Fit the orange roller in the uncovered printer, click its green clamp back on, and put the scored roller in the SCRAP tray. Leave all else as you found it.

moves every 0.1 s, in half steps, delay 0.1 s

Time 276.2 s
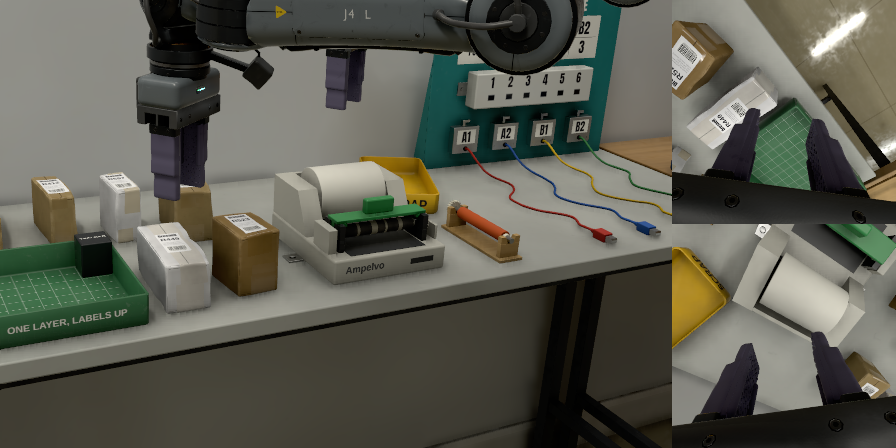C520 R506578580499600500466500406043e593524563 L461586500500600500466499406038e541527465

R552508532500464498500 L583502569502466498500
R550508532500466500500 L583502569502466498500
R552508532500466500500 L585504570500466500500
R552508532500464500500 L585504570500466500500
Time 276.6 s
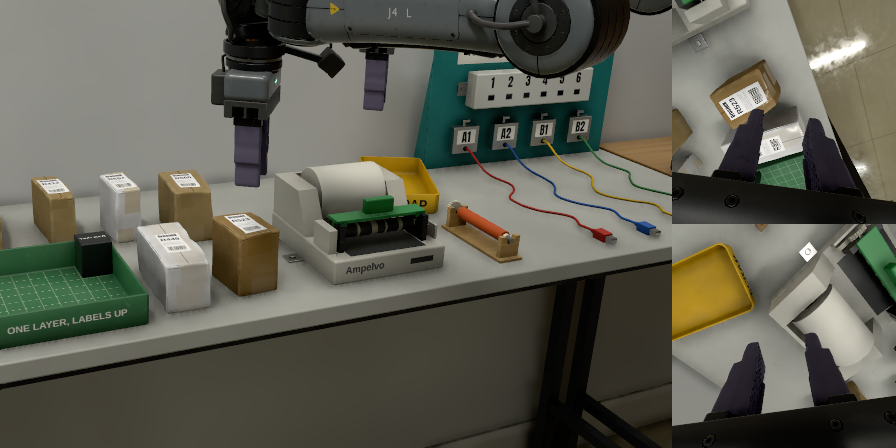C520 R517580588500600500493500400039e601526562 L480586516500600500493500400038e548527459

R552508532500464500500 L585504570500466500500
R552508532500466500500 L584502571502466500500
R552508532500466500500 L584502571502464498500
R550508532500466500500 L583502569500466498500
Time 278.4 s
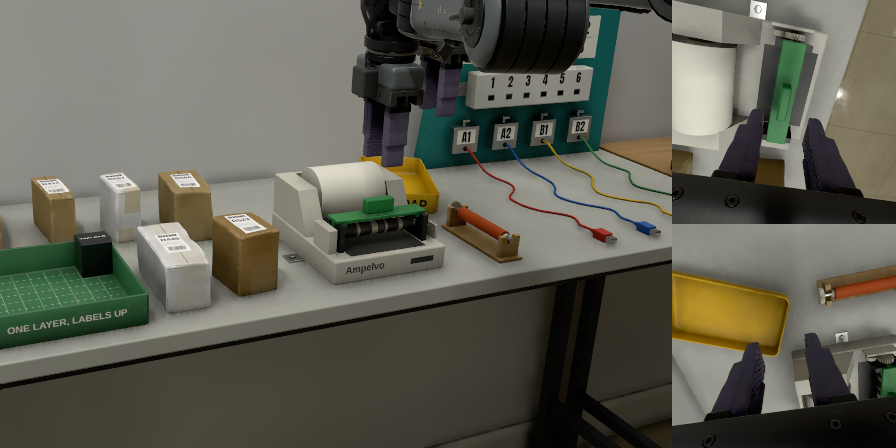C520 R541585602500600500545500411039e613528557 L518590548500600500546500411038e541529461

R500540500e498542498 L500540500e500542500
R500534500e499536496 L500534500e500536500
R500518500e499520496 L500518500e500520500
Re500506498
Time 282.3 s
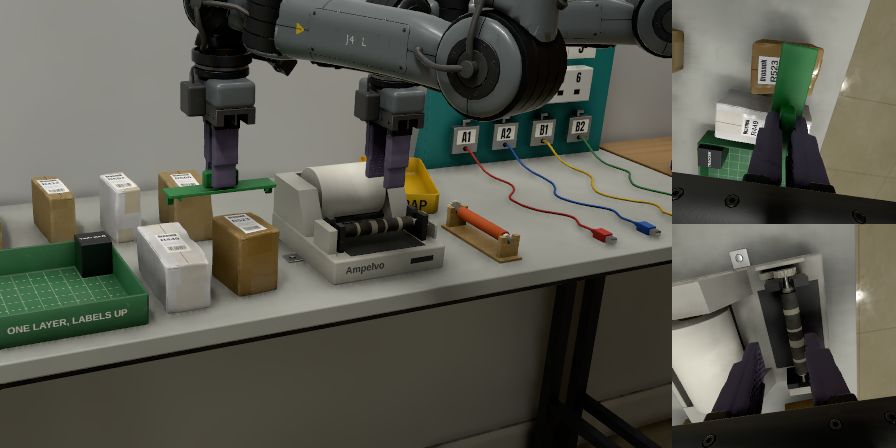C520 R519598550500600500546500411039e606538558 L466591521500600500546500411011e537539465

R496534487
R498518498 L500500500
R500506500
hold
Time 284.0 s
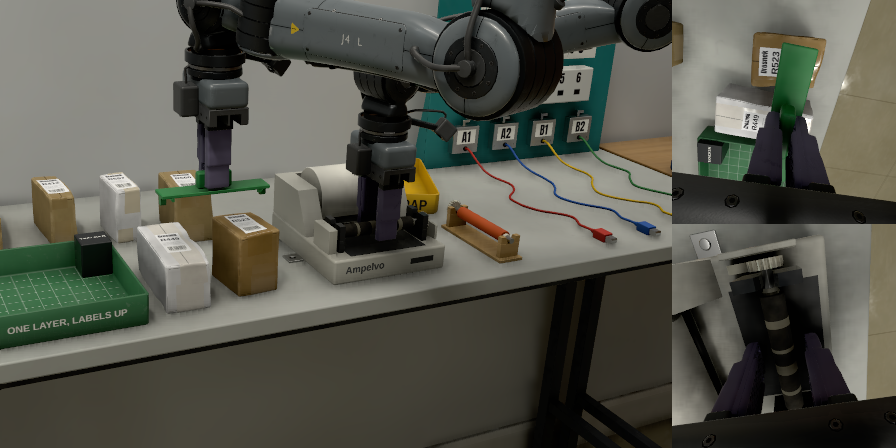C520 R517614548500600500547500412039e601537566 L465591521500600500546500411011e537539465

hold
hold
hold
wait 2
R498480500
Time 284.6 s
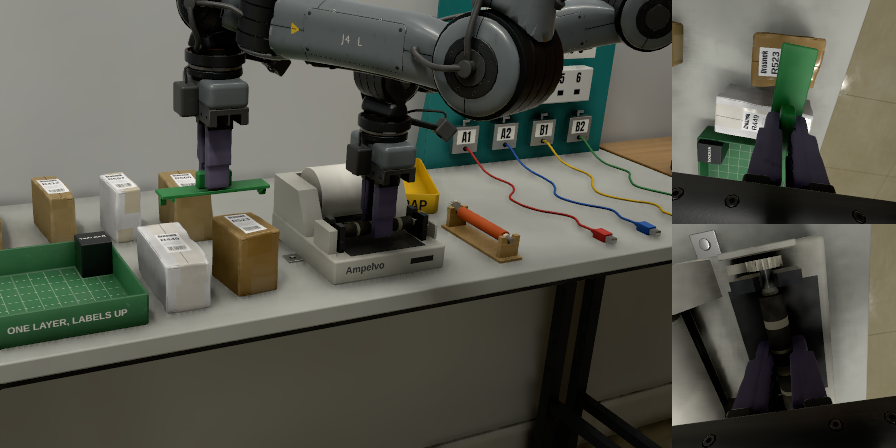C520 R517614548500600500547500411017e601537566 L465591521500600500546500411011e537539465

R498458500
R499430504500492500500
R502414512500482500500
R508422542500472500500
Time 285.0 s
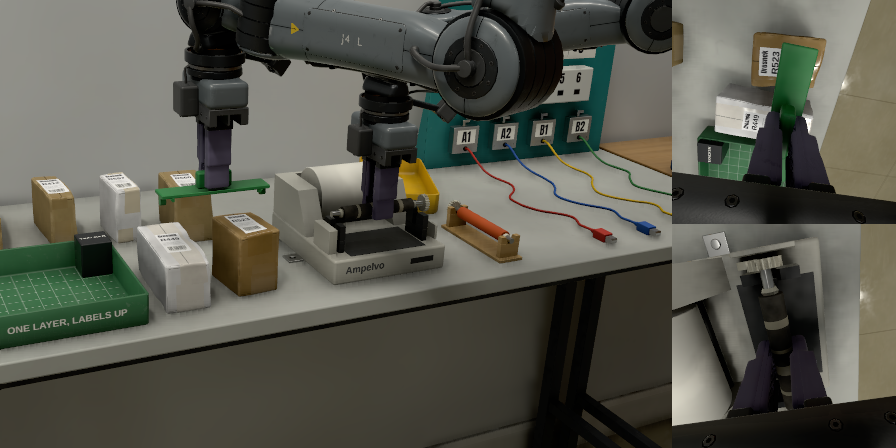C520 R517605548500600499549500413017e603537562 L465591521500600500546500411011e537539465

R513444573500466498500
R518472594502464498500
R519492602502462500500
R519500604500462500500
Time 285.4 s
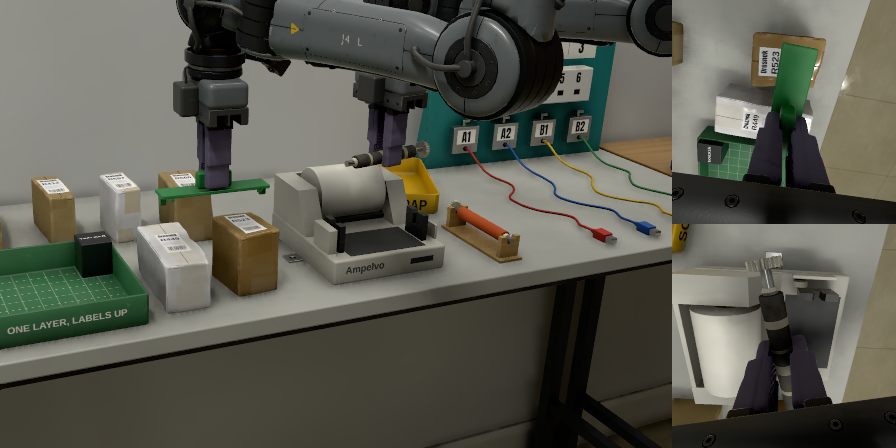C520 R520593562500600500568500427017e605538555 L465591521500600500546500411011e537539465

R517500602500464498500
R515500601502464500500
R515500601502464500500
R519502604500464500500
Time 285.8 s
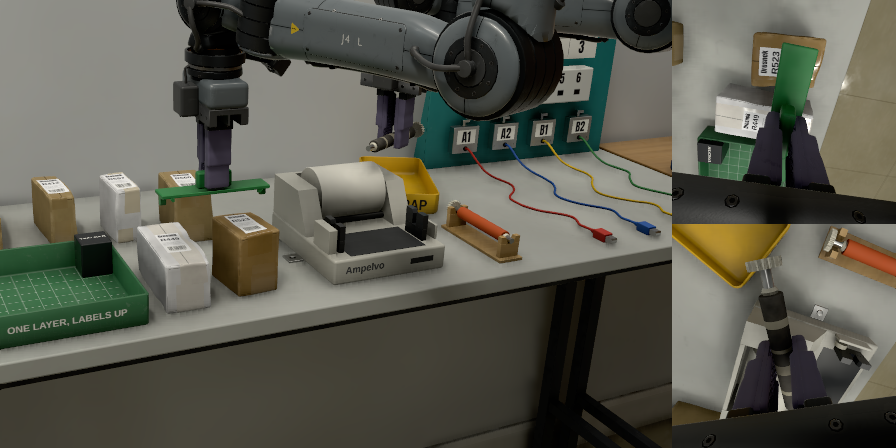C520 R524593588500600500588500452017e601537559 L465591521500600500546500411011e537539465

R517504602500464500500
R517510600502462500500
R517520598502464500500
R514536583500466500500
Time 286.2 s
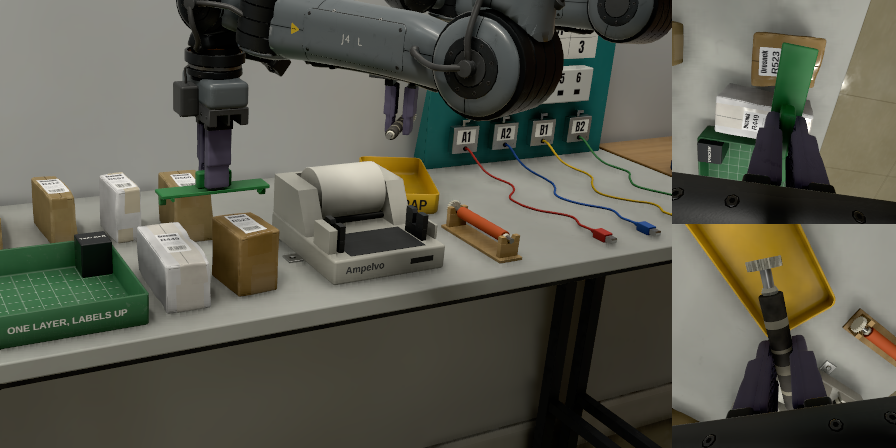C520 R528594607500600500597500476017e598536568 L465591521500600500546500411011e537539465

R509546562500470500500
R507544535500482500500
R504534513
R500518500500498502500
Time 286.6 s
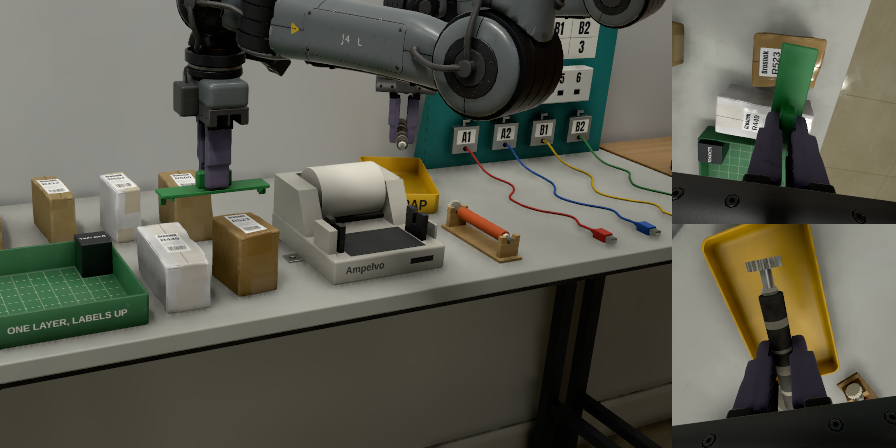C520 R530604622501600500600499497017e602532588 L465591521500600500546500411011e537539465

hold
hold
R500512498
R500528498
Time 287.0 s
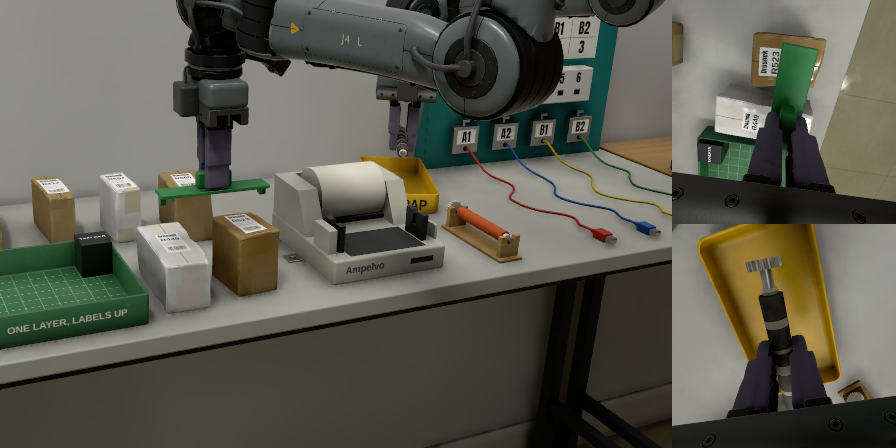C520 R530605622500600500600500498017e602532589 L465591521500600500546500411011e537539465

R500548500
R498562502
R500562500502500500500
R500550500
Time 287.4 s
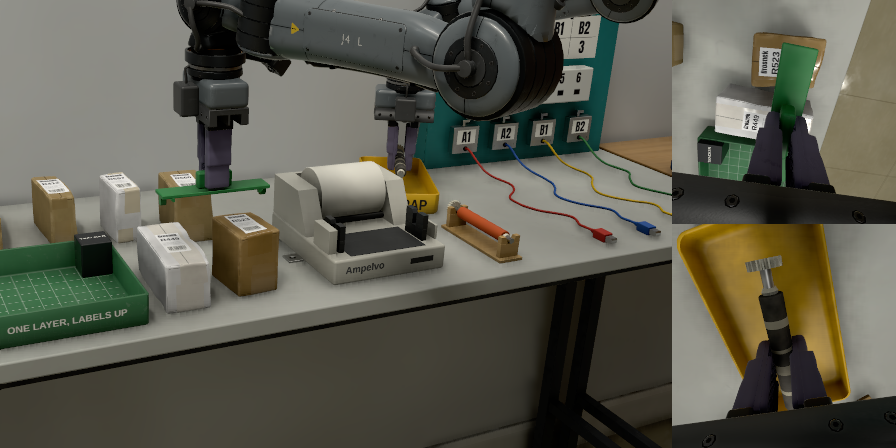C520 R530616622500600499600500498017e603531593 L465591521500600500546500411011e537539465

R500534500
R502520502500500500521
R500508502
R500502500
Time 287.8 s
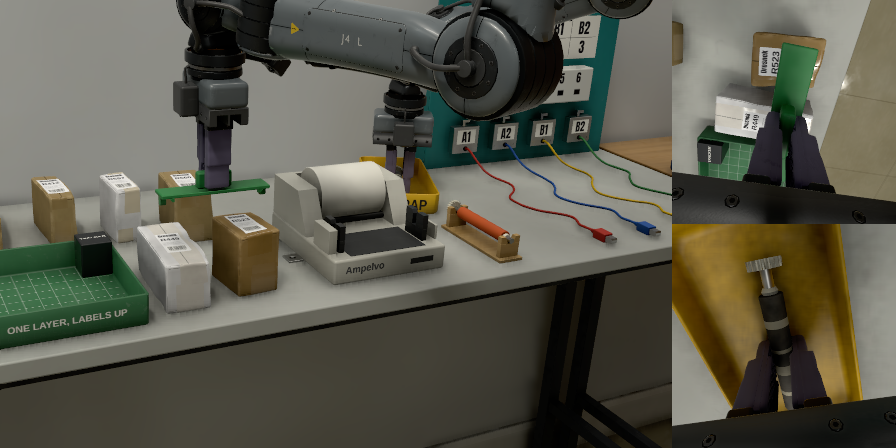C520 R530624622500600500600500498017e602530595 L465591521500600500546500411011e537539465

hold
hold
hold
hold
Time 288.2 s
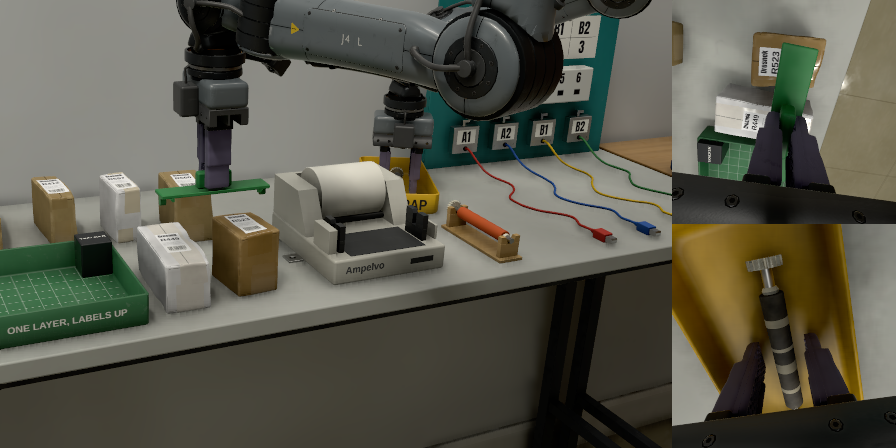C520 R530624622500600500600500498038e601530595 L465591521500600500546500411011e537539465

hold
R500480500
R501456496e515508484
R509436481500492500500e525516469
R522428459500482500500
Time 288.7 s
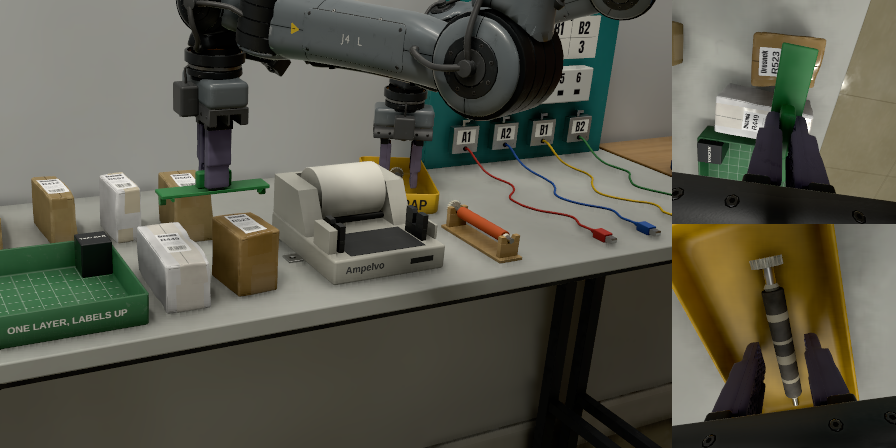C520 R530619622500600500600500498038e603530593 L465591521500600500546500411011e537538465

R538448435500478500500
R549476414500474498500
R555494403498472498500
R555500401498472500500
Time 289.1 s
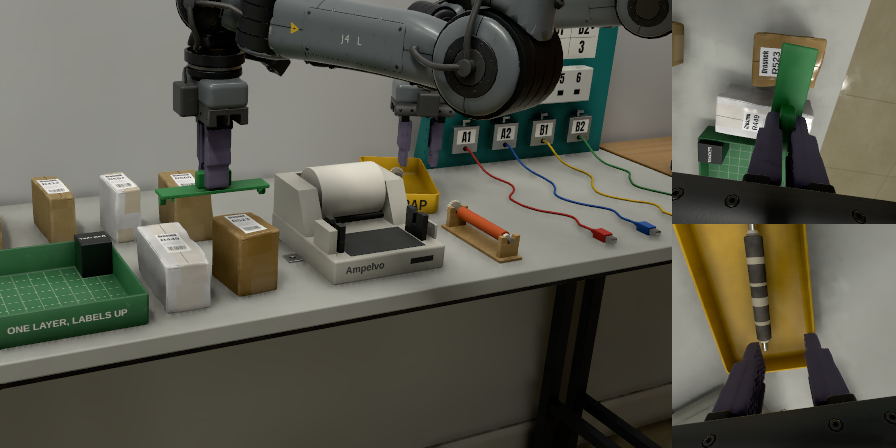C520 R538608609500600501599500514038e613535582 L465591521500600500546500411011e537538465

R555500403500472500500
R555502403500472498500
R552506411498474498500
R544508422498478500500e557492497
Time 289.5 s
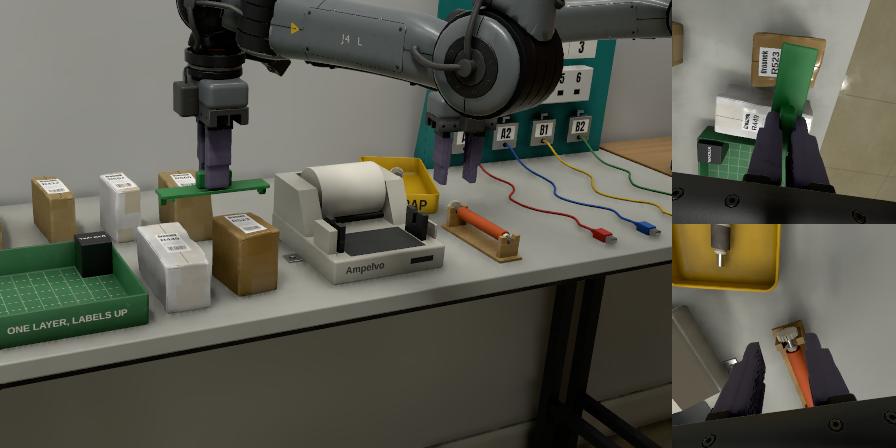C520 R550608587500600501594500534038e627537574 L465591521500600500546500411011e537538465

R530512446498484500500
R519516467498492500500
R506510487
hold
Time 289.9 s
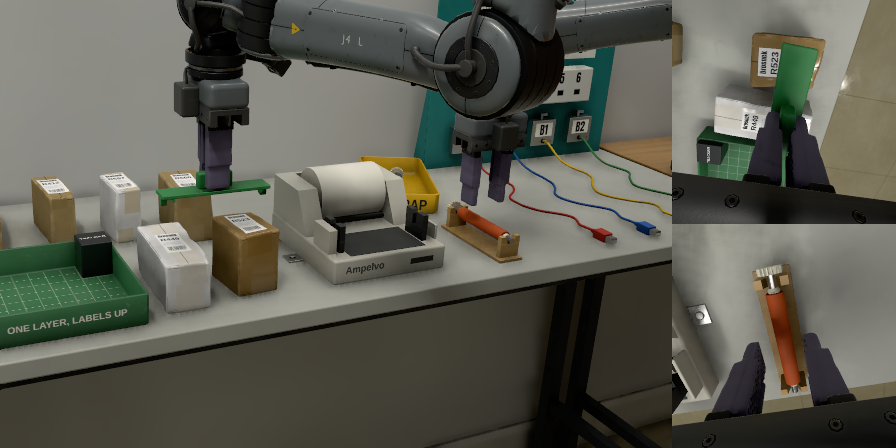C520 R557610574500600500589500546038e636535576 L465591521500600500546500411011e537538465

R500500500500500500500
hold
R500502500
R498510502
R498520502
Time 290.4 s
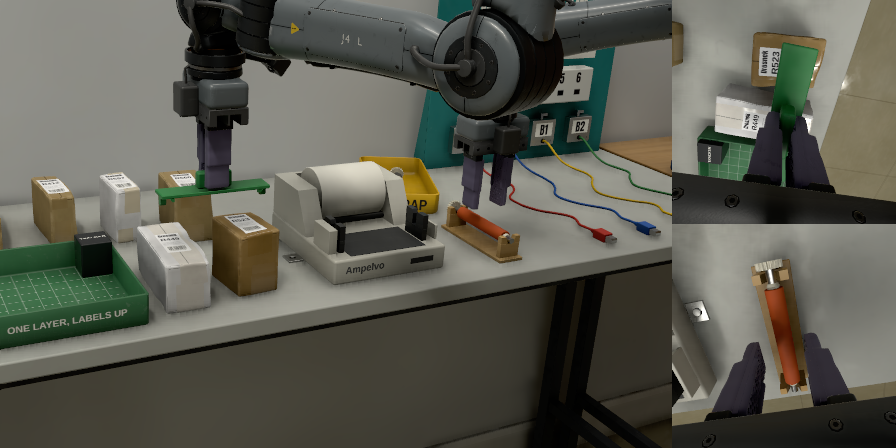C520 R558611574500600500589500546038e637535577 L465591521500600500546500411011e537538465

R500534502
R502542502
R500534502
R500522500500500502500
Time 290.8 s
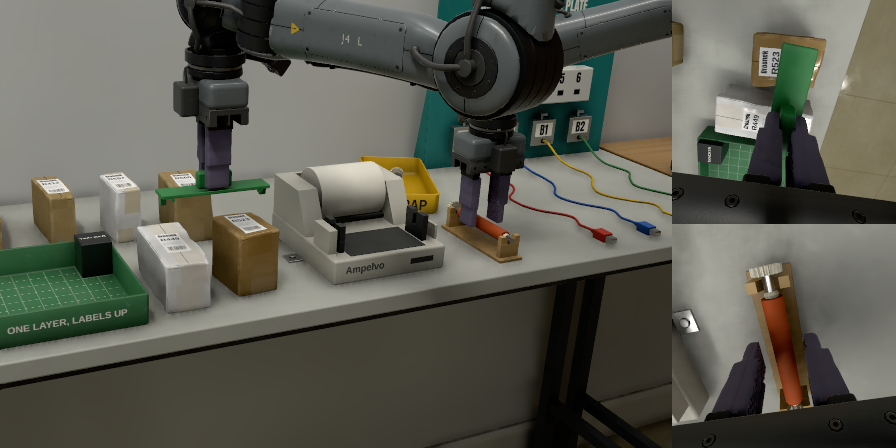C520 R557619574501600500589499546038e636533583 L465591521500600500546500411011e537538465

R500510500
hold
hold
R500500498500500500462
R500500500
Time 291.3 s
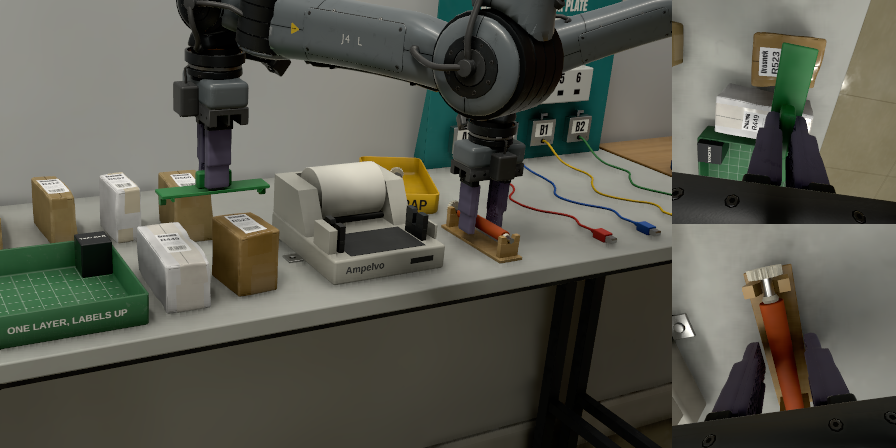C520 R557621574500600500589500546038e636533585 L465591521500600500546500411011e537538465

hold
hold
hold
hold
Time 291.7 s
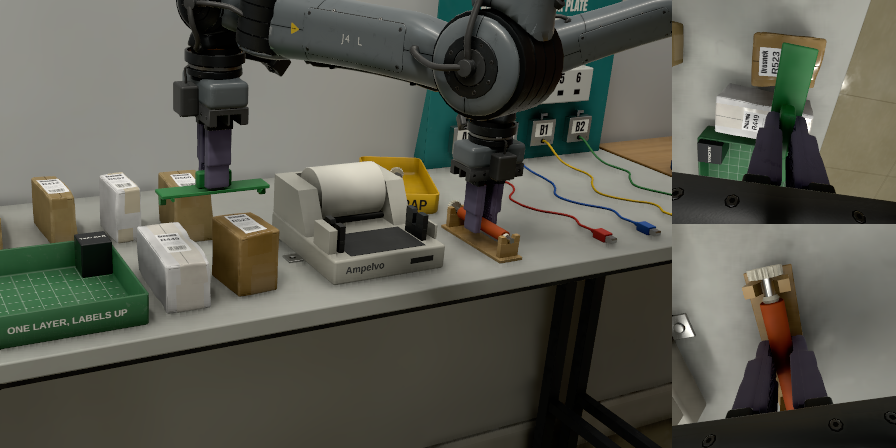C520 R557621574500600500589500546017e636533585 L465591521500600500546500411011e537538465

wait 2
R500480498
R498460498500502500500
R496450497500514500500
R494448497500526500500
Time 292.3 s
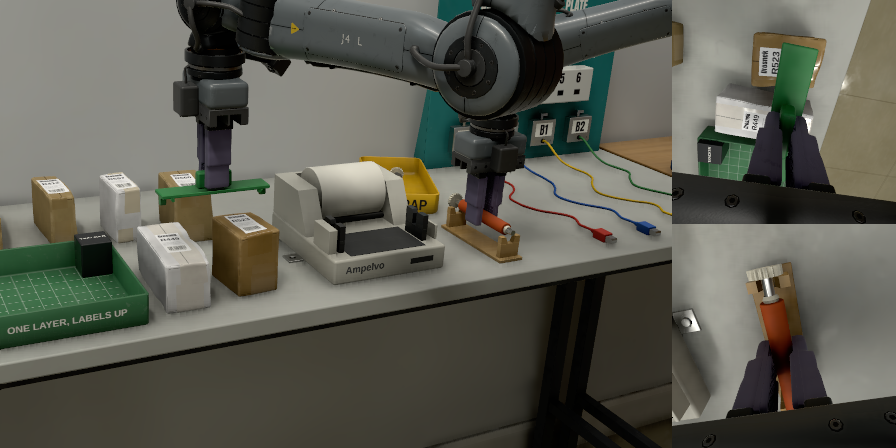C520 R557616574500600500589500545017e636533583 L465591521500600500546500411011e537538465

R491452493500532500500
R485458490500536498500
R478464487500538498500
R472472482500538500500
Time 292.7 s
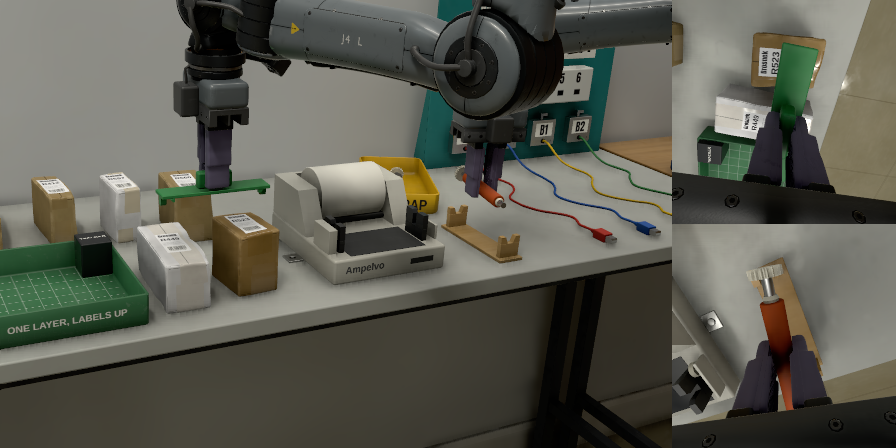C520 R555606573500600500597500523017e635537566 L465591521500600500546500411011e537538465

R469478479502536500500
R465484478502536500500
R461490476500538500500
R461494476500538500500
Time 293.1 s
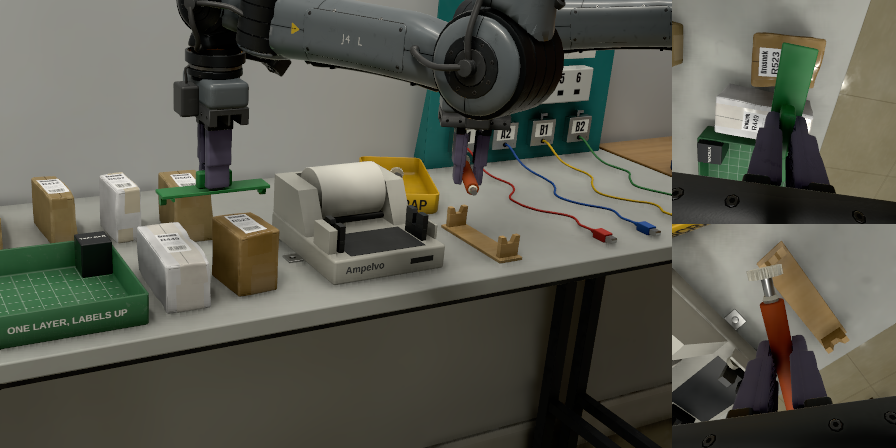C520 R548601568500600501600500491017e629538556 L465591521500600500546500411011e537538465

R461496474500536500500
R463498476500536500500
R463500474500536502500
R461500474500536502500
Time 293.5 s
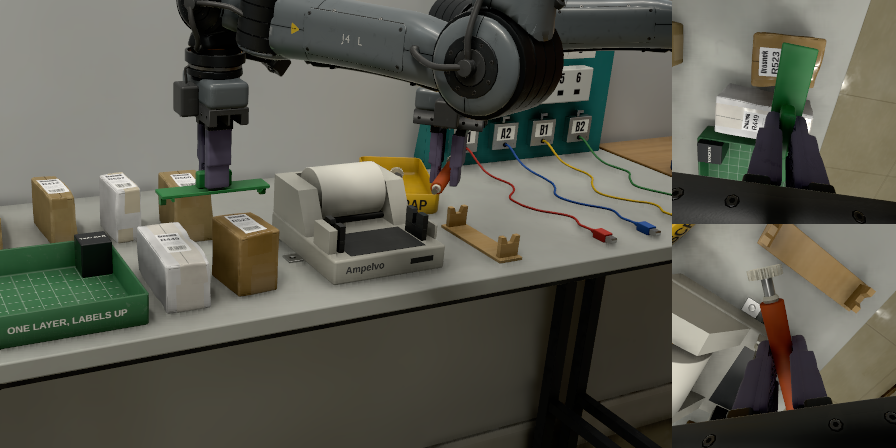C520 R540600563501600501594500466017e624538557 L465591521500600500546500411011e537538465

R463500476500536500500
R461498476500538500500
R461500474500538500500
R463500474500536500500
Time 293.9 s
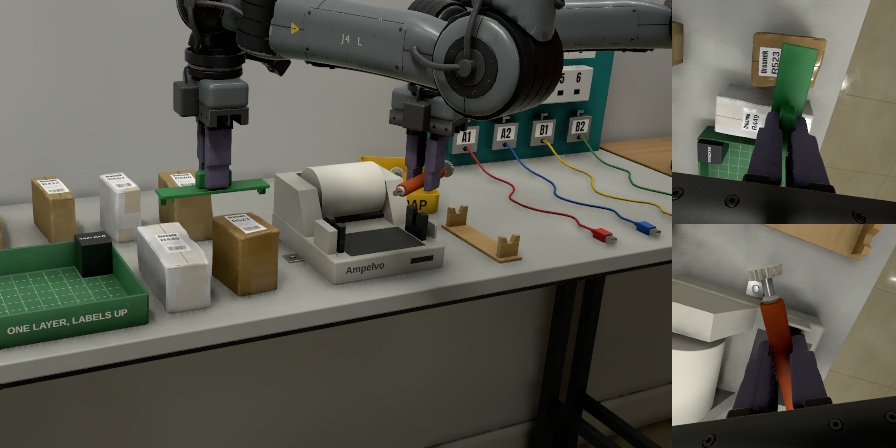C520 R532600557500600501581500441017e618539559 L465591521500600500546500411011e537538465

R463502476500536502500
R463506476500536502500
R467510479500534500500
R472512482500530500500
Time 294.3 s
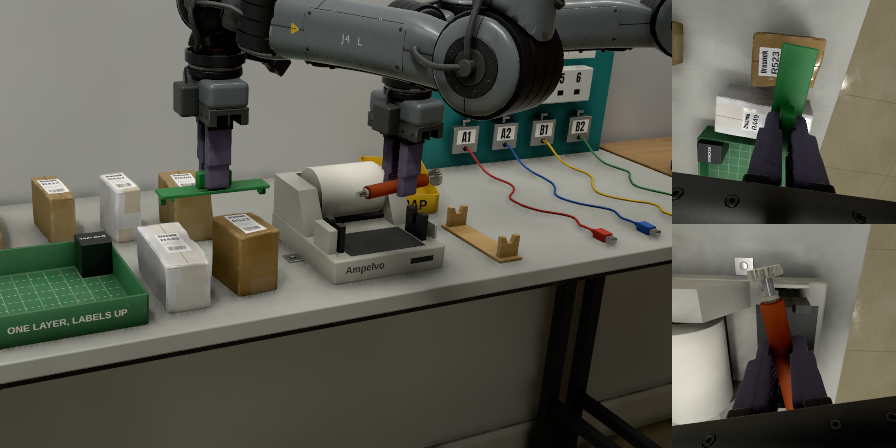C520 R523601551500600501558500419017e609538560 L465591521500600500546500411011e537538465

R482516487500520502500
R489518492500512502500
R496512497
hold
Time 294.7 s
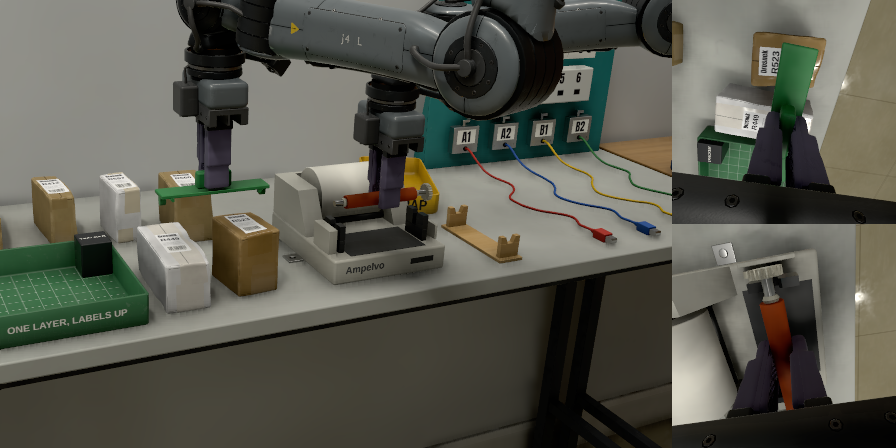C520 R519605549500600501547501412017e607538561 L465591521500600500546500411011e537538465

R500500500
hold
R500502500
R500514500498500498500
R500528500
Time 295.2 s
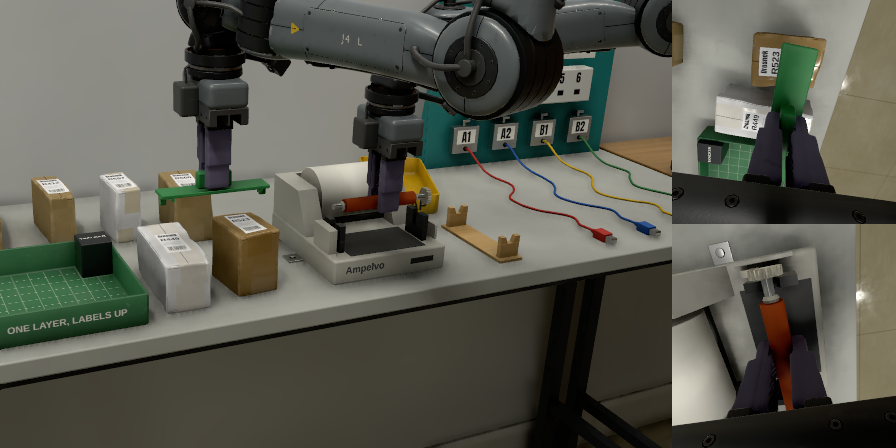C520 R519606548500600500546500411017e607538561 L465591521500600500546500411011e537538465

R498532500
R500528502
R500522500
R500520500
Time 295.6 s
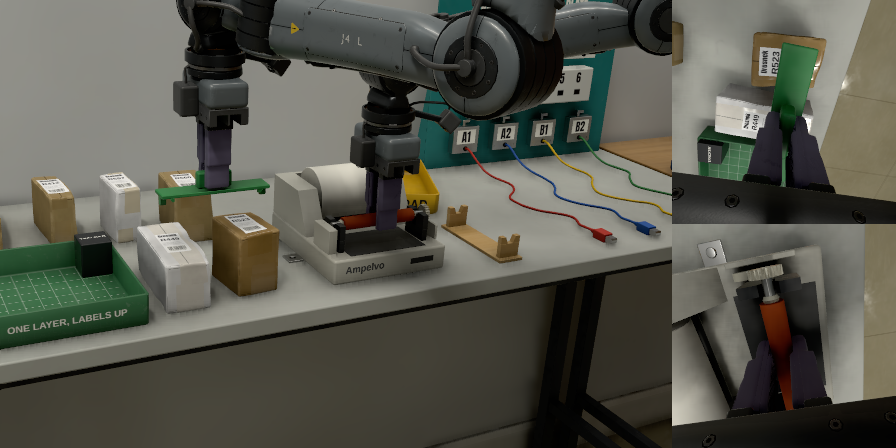C520 R519613548501600500546499411017e604537563 L465591521500600500546500411011e537538465

hold
R500502500
hold
hold
R500500500500500500521
